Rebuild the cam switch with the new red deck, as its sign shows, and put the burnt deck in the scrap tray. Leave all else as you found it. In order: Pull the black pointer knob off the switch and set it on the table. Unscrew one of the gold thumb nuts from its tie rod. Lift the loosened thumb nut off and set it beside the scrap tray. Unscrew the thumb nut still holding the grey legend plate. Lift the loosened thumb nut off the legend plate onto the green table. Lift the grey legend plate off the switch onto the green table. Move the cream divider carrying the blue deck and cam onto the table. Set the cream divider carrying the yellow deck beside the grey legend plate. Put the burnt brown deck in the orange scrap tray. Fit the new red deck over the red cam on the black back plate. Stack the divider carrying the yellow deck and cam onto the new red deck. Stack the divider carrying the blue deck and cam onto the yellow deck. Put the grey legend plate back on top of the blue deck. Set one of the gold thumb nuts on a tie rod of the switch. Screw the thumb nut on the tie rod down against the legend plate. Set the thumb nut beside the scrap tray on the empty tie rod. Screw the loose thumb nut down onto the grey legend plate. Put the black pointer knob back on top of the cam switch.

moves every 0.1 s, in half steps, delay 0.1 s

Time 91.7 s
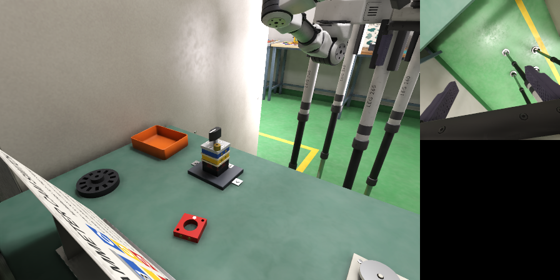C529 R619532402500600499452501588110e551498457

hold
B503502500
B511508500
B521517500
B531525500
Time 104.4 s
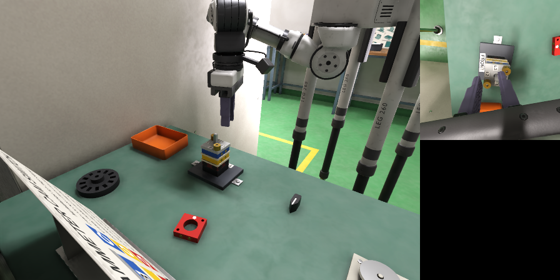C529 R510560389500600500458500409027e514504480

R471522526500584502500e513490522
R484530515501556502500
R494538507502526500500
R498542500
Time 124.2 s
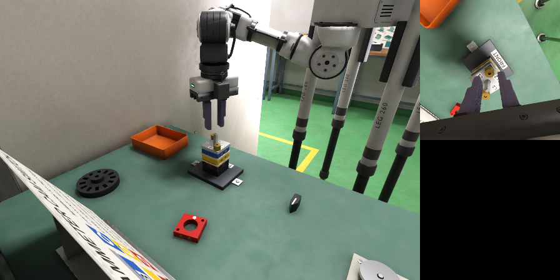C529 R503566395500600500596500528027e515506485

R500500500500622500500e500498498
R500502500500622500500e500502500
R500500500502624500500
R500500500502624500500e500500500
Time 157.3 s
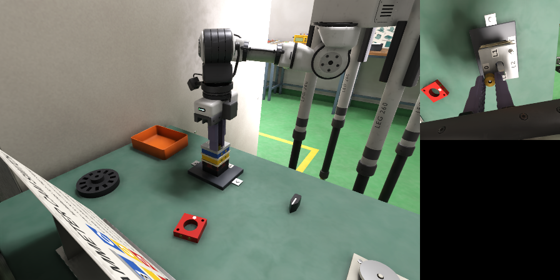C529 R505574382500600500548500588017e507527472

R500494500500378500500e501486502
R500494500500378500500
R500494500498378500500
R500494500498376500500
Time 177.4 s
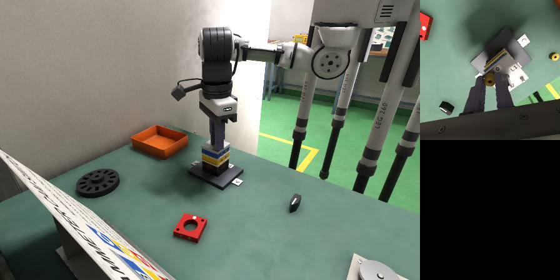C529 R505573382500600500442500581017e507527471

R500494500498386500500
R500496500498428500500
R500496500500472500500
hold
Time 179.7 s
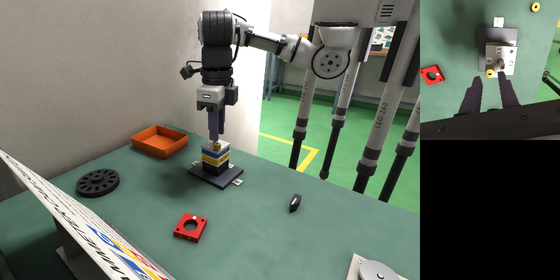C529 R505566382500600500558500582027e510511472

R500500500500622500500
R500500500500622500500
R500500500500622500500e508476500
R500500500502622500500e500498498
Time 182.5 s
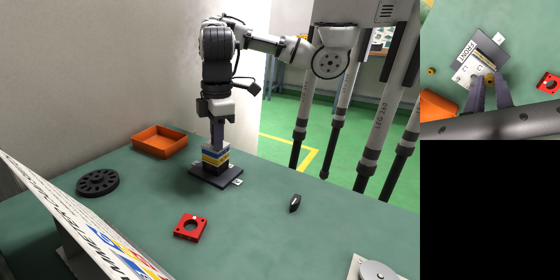C529 R505573381500600500548500412017e508517472

R501494502500378500500
R501494502500378500500
R501494502500378498500
R500494502500378498500
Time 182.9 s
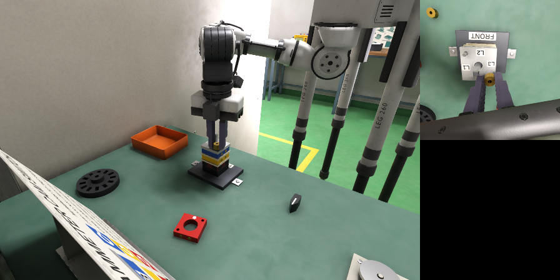C529 R505573381500600500599500483017e508521472

R500494502500378498500e496524499
R500494502500378498500
R500494502500376498500
R500494502499378498500
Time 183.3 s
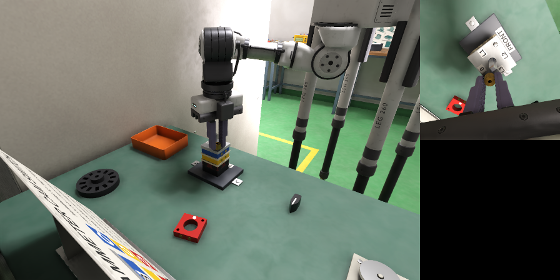C529 R505573381500600500582500558017e507525472

R500494502498378500500
R500494502500378500500
R500494502500378500500e501486502
R500494500500378500500
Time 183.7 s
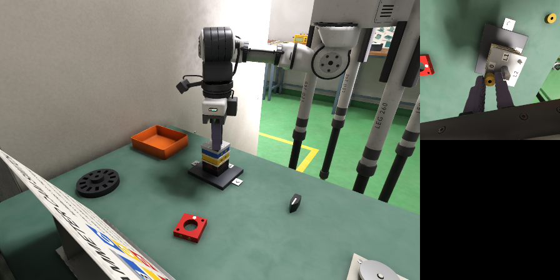C529 R505573382500600500494500600017e507527472

R498494500500378500500
R498494500500378500500
R500494500500386500500
R500500500500426500500
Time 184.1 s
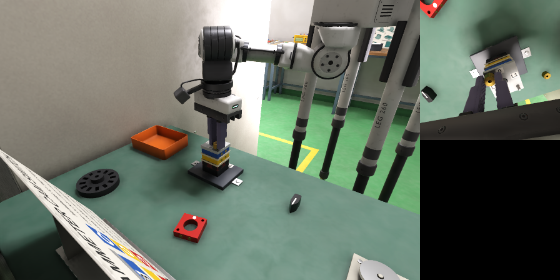C529 R505572382500600500419500558017e507528471

hold
hold
R500500500500500500500
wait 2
R500490500
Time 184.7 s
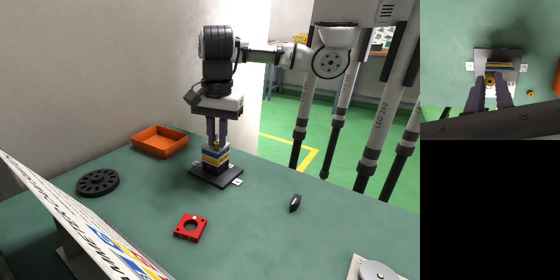C529 R505572382500600500408500539017e507529471

R500478500
R500464500
R500456500500504500500e503466497
R496458499500530500500e508440500
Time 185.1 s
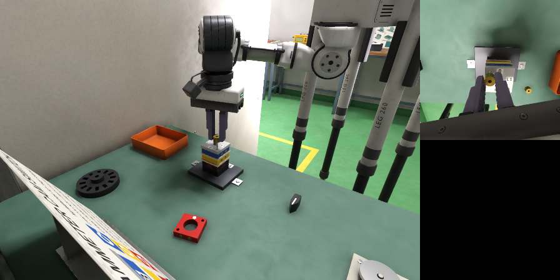C529 R505567381500600500408500539017e507526471

R490468498500560500500e510438500
R475482494500586500500e507456496
R462492489500604500500
R456502487500612500500
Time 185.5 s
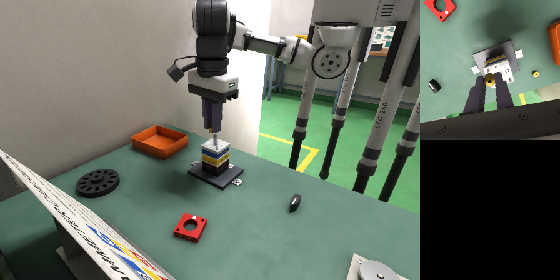C529 R500561380500600500446500584017e508514470

R456506487500612500500
R458512488500612502500
R458516488501612502500
R460522488501614502500e496506483
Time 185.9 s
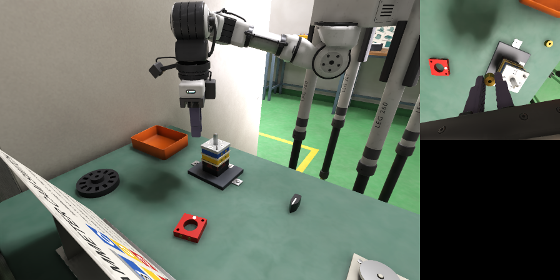C529 R491563377500600500525500597017e508511466

R461528491500614500500
R466538490500612500500
R469542490500612502500
R473552491501614502500
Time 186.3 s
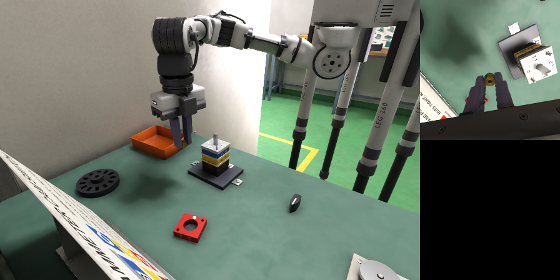C529 R483571375500600500589500546017e507513462

R477562494501614502500
R481574495500612502500
R484580496500608502500
R492574498500588500500
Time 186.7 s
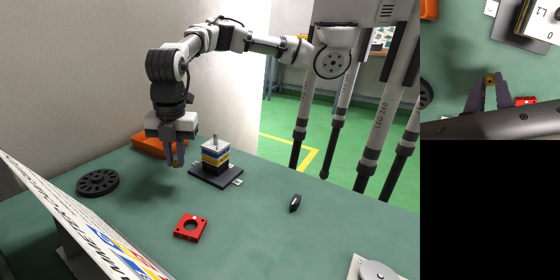C529 R479586374500600500594500466017e506517460

R498562500500564500500
R500542500500534500500
R500528500500512500500
R500516500
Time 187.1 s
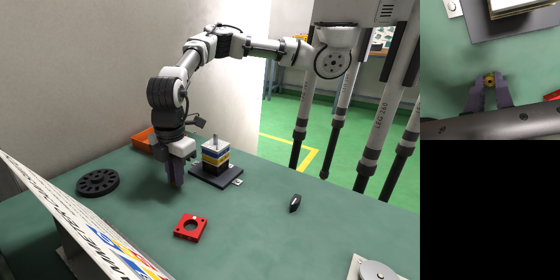C529 R478595374500600500580500440017e506521459

R500510500
hold
R500506500
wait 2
R500504500500500500515
R500502500
R500500500
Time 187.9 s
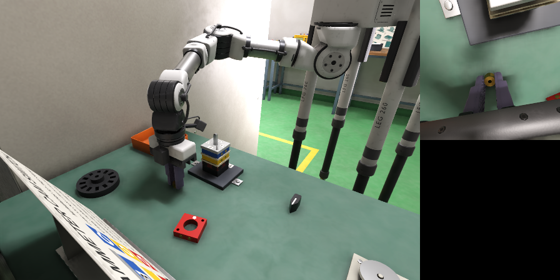C529 R478597374500600500580500440017e506521459

R500498500
R500482500
R500462500500496500540
R500454500500476500540
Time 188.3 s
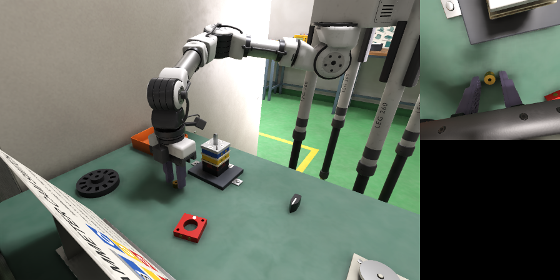C529 R478594374500600500580500440039e506521459

R502456500500452500528
R503448503500426500500
R507438506500406500500
R513438507500396498500
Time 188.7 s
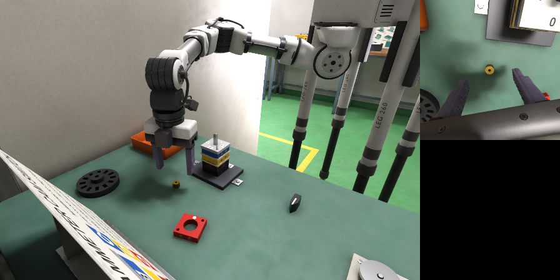C529 R479583374500600500597500477074e506517460

R517446508500394498500
R520452511500394500500
R523456514498396500500
R527460515500396498500
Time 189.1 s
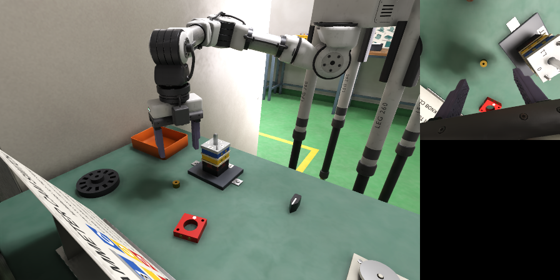C529 R483572376499600500585500552074e507514463

R531466518500396498500
R536472519500394500500
R538476522498394500500
R542480523500394498500
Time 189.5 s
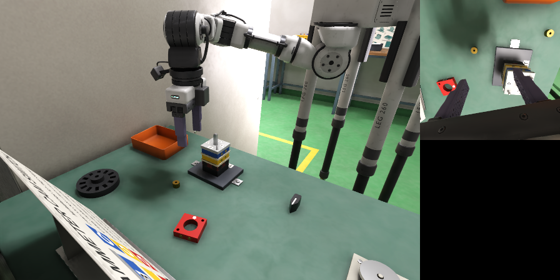C529 R491564381499600500515501599074e509513470

R545486525500396498500
R549492526500396498500
R547496528500400500500
R538510520500416500500
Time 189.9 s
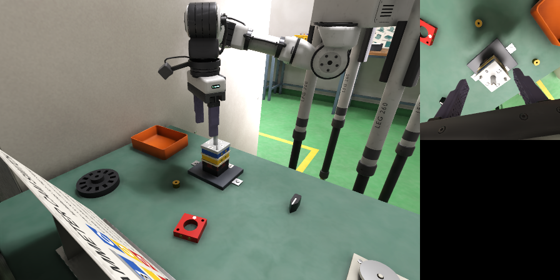C529 R500562386500600500450500587074e509515475

R524526512500438498500
R511542505500466498500
R503550503
R500546500500498500500
